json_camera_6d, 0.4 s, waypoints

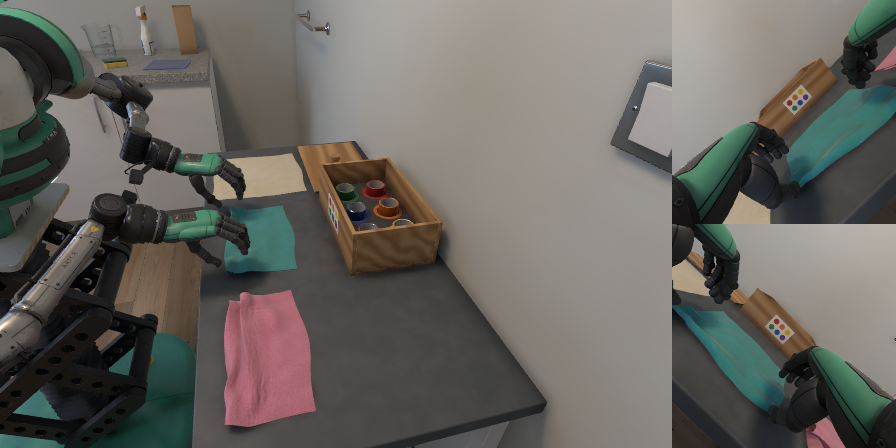R -212 56 775, 42 68 60, 81 -58 9, 42, tips 15 18 125, 21 75 126, 4 75 125, -13 75 121, -28 78 109. L -254 -61 924, 41 69 60, -91 35 22, 42, tips 15 -18 124, 21 -75 125, 4 -75 125, -12 -75 122, -28 -78 110. Base. Camera 1312, 2 -82 -56
{"right": {"position": [-0.212, 0.056, 0.775], "rotation": [-0.411, -0.448, 0.794, 0.811, -0.577, 0.095], "gripper": 0.042, "thumb": [0.015, 0.018, 0.125], "index": [0.021, 0.075, 0.126], "middle": [0.004, 0.075, 0.125], "ring": [-0.013, 0.075, 0.121], "little": [-0.028, 0.078, 0.109]}, "left": {"position": [-0.254, -0.061, 0.924], "rotation": [0.062, 0.635, -0.770, -0.912, 0.350, 0.216], "gripper": 0.042, "thumb": [0.015, -0.018, 0.124], "index": [0.021, -0.075, 0.125], "middle": [0.004, -0.075, 0.125], "ring": [-0.012, -0.075, 0.122], "little": [-0.028, -0.078, 0.110]}, "base": [0.000, 0.000, 0.000]}

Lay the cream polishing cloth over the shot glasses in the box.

{"right": {"position": [-0.200, 0.046, 0.778], "rotation": [-0.416, -0.452, 0.789, 0.834, -0.535, 0.134], "gripper": 0.073, "thumb": [0.015, 0.001, 0.125], "index": [0.021, 0.092, 0.126], "middle": [0.004, 0.092, 0.125], "ring": [-0.013, 0.092, 0.122], "little": [-0.027, 0.091, 0.109]}, "left": {"position": [-0.241, -0.069, 0.928], "rotation": [0.057, 0.626, -0.777, -0.936, 0.305, 0.177], "gripper": 0.075, "thumb": [0.015, -0.001, 0.124], "index": [0.021, -0.092, 0.125], "middle": [0.004, -0.092, 0.126], "ring": [-0.012, -0.093, 0.122], "little": [-0.027, -0.091, 0.108]}, "base": [0.000, 0.000, 0.000]}
